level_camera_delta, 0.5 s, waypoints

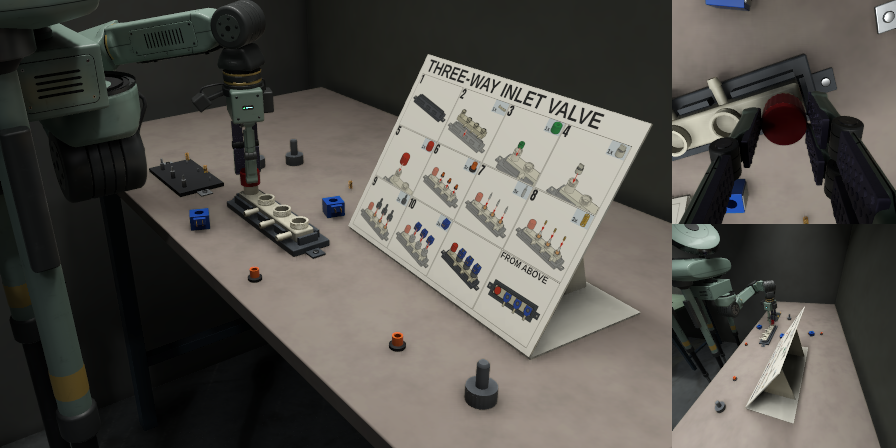R -162 463 1190, 0 100 0, -25 -1 97, 35. Base. Camera 1391, -1 44 90, 100 2 0

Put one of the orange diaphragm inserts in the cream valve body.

R501484501500500500504 B500500500
